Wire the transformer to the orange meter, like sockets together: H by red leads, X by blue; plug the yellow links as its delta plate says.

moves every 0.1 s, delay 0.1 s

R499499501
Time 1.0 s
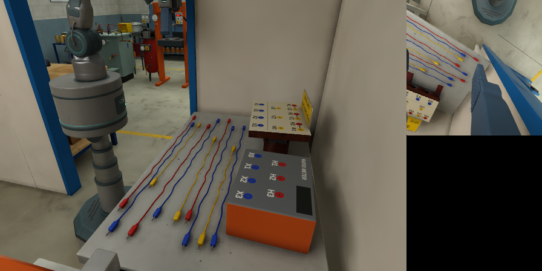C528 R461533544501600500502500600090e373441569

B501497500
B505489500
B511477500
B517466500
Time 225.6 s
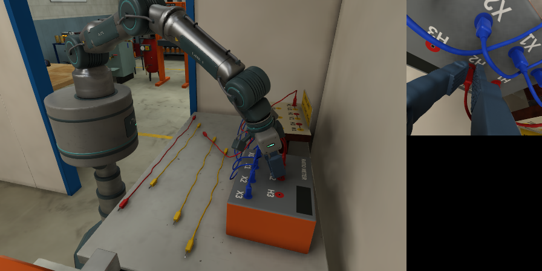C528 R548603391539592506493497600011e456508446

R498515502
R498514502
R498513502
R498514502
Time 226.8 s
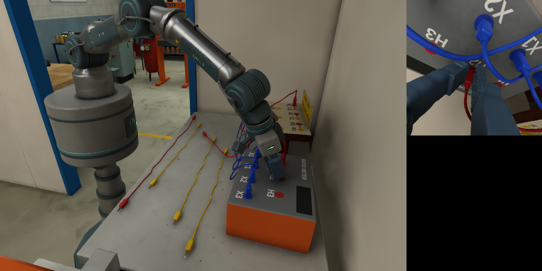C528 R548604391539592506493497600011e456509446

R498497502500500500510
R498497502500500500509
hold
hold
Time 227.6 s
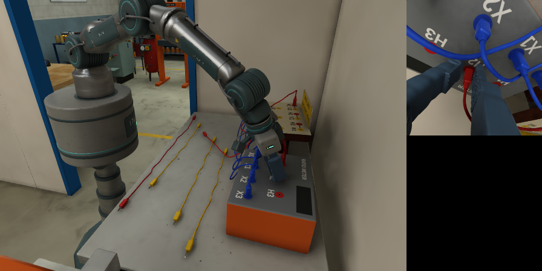C528 R547604391539592506493497600020e456508446

R494479502
R491465504
R488456509
R485449518
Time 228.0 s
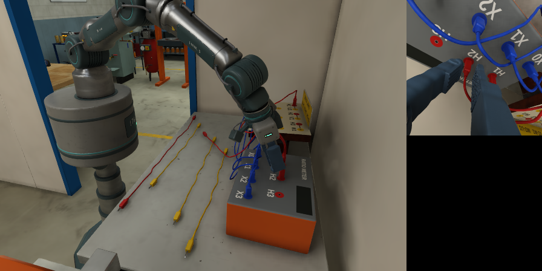C528 R545594392539592506493497600020e454502447

R482449528
R479456541
R477468550
R475483558502500502500
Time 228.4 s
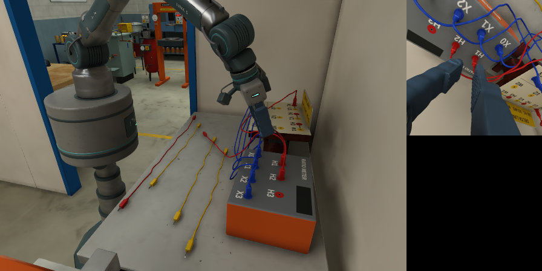C528 R538576405539592505493497600020e447481456

R474494560505501503500
R472504561511505506500
R470510560518508509500
R469515558522511512500
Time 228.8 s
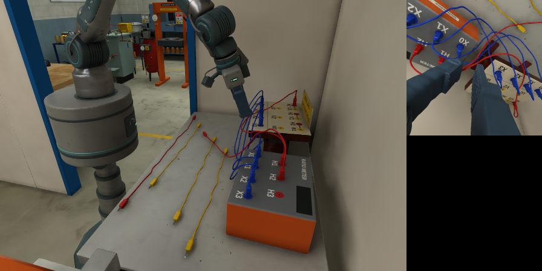C528 R528574429535593513498487599020e440466468

R469518556523512515500
R470519554524512517500
R471519553524513518500
R473519552523513520500
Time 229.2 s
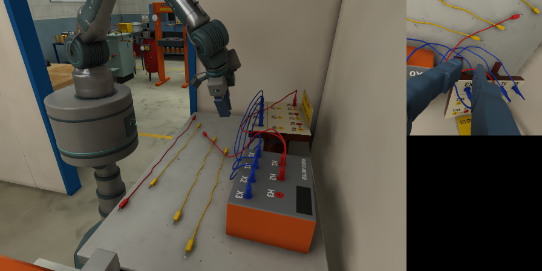C528 R516582451521590538520458588020e440466470

R475518552522513522500
R477516552521512523500
R479515552520512524500
R480515553519512525500
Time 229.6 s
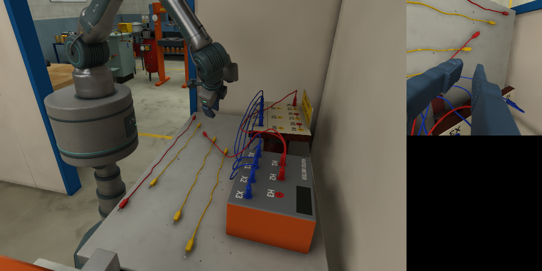C528 R507589472504579562550445567020e446471469

R482516553518511526500
R485519552517510526500
R488524550516509526500
R491532544514508526500
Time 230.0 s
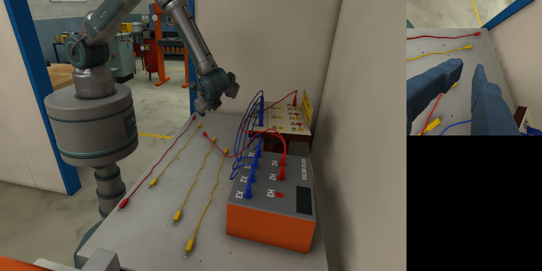C528 R501597494490560580577454544020e456481469

R494539537512507525500
R497542527510506521500
R498540517508505517500
R499532509505504512500
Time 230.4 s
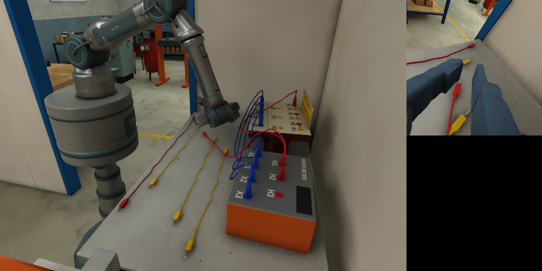C528 R499614507481540590593477530020e469502469

R500524505503502507500
R500515503501501503500
R500510502
hold
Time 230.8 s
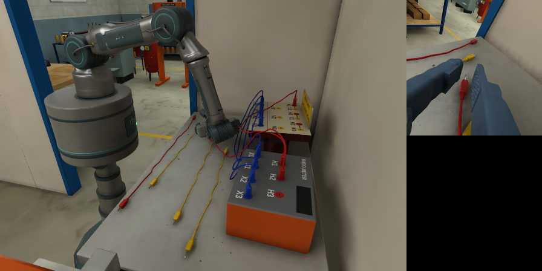C528 R500623509479534592595485527020e474516468

hold
R499499500
R499499500500500500500
hold
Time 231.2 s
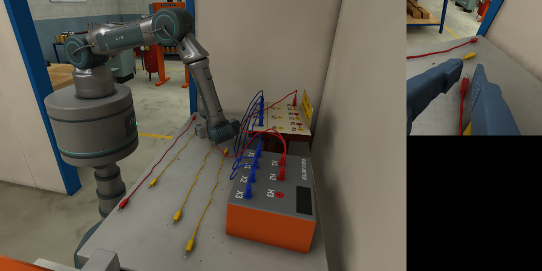C528 R500624509480534592595485527020e474517468

R499500501
R500504501
R501508501
R501511501501500500500
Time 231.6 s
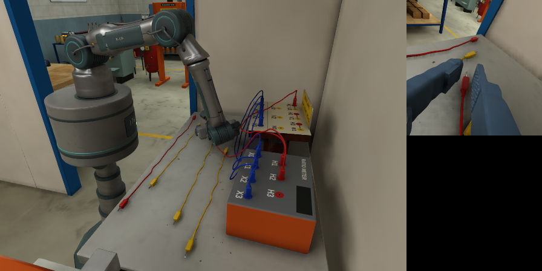C528 R500625509480534592595485527020e474518467

R501511501
R500509501
R500505501
hold
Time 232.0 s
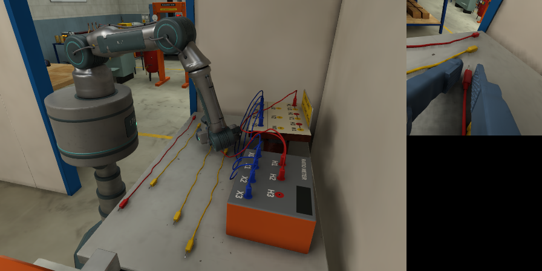C528 R501630509480533592595485527020e475523467

hold
hold
R499500501
R499501501
hold
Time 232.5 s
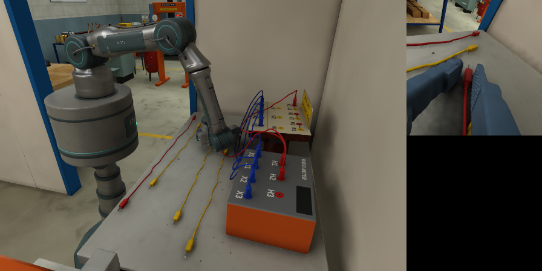C528 R501630509480533592595485526020e475524467

hold
R499500501500500500480
hold
hold
hold
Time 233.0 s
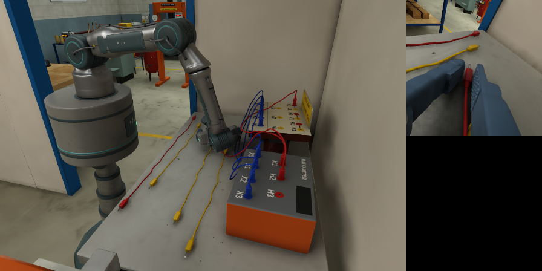C528 R501631509480533592595485526013e475525467

hold
hold
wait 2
R498490500498499499500
R497480500496498498500
